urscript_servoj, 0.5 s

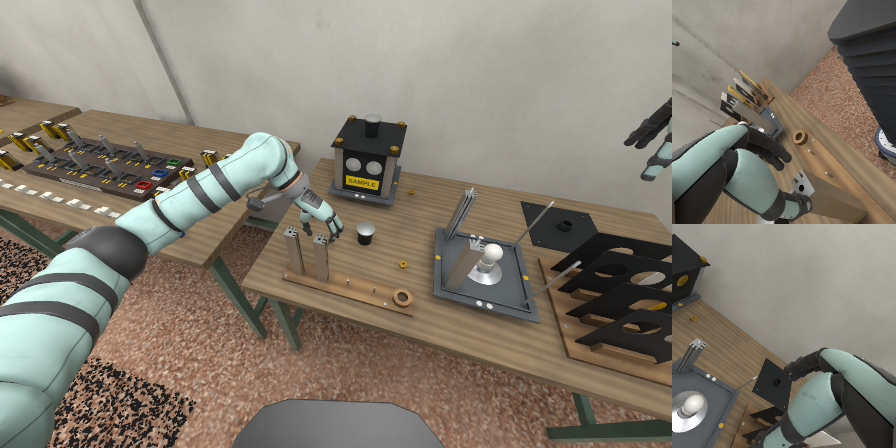R joints 90 105 -59 113 -131 106 -153, 442 -420 1206, 0 0 -100, 87 -50 0, 81, tips 13 -10 103, 18 89 104, 3 90 105. L joints 66 38 -47 87 126 -95 -23, 478 50 974, 0 0 -100, 26 97 0, 40, tips 13 -13 105, 18 -66 106, 4 -66 105. Torso joints 268. Base. Head 2 42. Camera 129 1 1394, 67 3 -74, 3 -100 0
servoj([1.5765, 1.8242, -1.0244, 1.9769, -2.2798, 1.8527, -2.6623]) # right
rq_move(0) # right
set_thumb([0.013, -0.010, 0.103]) # right
set_index([0.018, 0.089, 0.104]) # right
set_middle([0.003, 0.090, 0.105]) # right
servoj([1.1504, 0.6642, -0.8152, 1.5233, 2.2009, -1.6603, -0.3943]) # left
rq_move(129) # left
set_thumb([0.013, -0.013, 0.105]) # left
set_index([0.018, -0.066, 0.106]) # left
set_middle([0.004, -0.066, 0.105]) # left
set_torso([0.268])
set_base([0.000, 0.000, 0.0000])
set_head([0.0327, 0.7297])

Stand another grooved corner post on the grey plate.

servoj([1.1035, 0.6476, -0.8194, 1.5058, 2.1574, -1.6372, -0.4423]) # left
rq_move(128) # left
set_index([0.018, -0.065, 0.106]) # left
set_base([0.000, 0.000, 0.0003])
set_head([0.0346, 0.7291])
